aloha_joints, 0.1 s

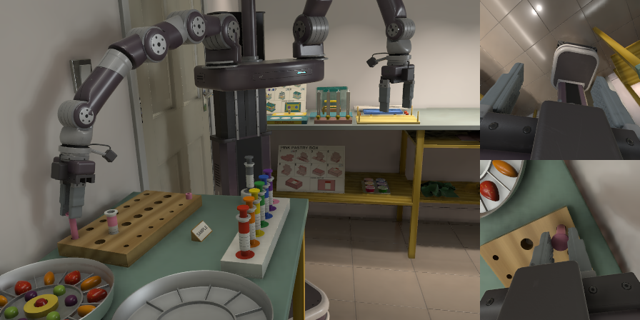R joints 67 86 8 36 -1 37 1, 296 -740 100, 8 -22 -97, -91 -40 2, 23. L joints 2 26 30 97 0 27 -3, 436 203 251, 0 0 -100, 0 -100 0, 94. Torso joints 874. Base. Camera 1252 -848 450, -83 49 -27, 52 85 -5
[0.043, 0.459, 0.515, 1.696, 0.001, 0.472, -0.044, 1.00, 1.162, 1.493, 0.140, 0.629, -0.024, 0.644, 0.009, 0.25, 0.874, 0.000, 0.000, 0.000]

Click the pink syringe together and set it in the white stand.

[0.045, 0.459, 0.516, 1.696, 0.002, 0.471, -0.046, 1.00, 1.157, 1.339, 0.200, 0.746, -0.024, 0.620, 0.006, 0.17, 0.874, 0.000, 0.000, 0.000]
